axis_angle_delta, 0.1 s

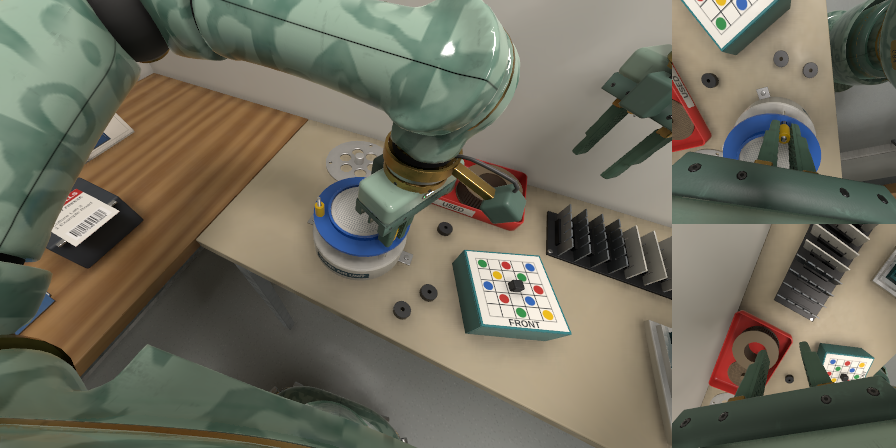R 585 -258 167, 1 1 -100, -84 -54 -1, 42. L 407 1 110, 0 0 -100, -81 59 0, 13. Base. Head 17 56. Camera 205 21 407, 54 17 -83, 30 -95 0

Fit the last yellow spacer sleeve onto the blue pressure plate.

right position: 0.0 0.0 0.0
left position: 0.1 -0.1 -0.1; rotation: 0.77 -0.55 -0.33 0.2; gripper: 0.6
base: 0.0 0.0 0.0
